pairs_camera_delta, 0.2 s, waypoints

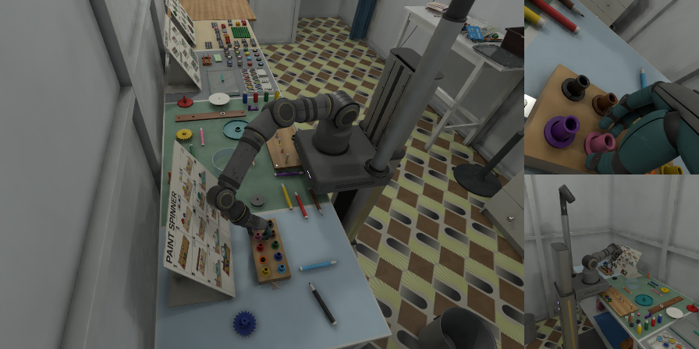R -14 197 915, -3 67 74, 99 14 -9, 28, tips 13 19 105, 20 60 105, 5 60 105. Base. Camera 858, 5 -67 -74

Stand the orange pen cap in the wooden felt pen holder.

position x=+5 y=-34 z=+2 rotation rx=-0.1 ry=+3.2 rz=+3.6 grip=+1 thumb thumb_x=+0 thumb_y=+0 thumb_z=+0 index index_x=+0 index_y=+0 index_z=+0 middle middle_x=+0 middle_y=+1 middle_z=+0 | base forward=+0 left=+0 turn_left=+0.0
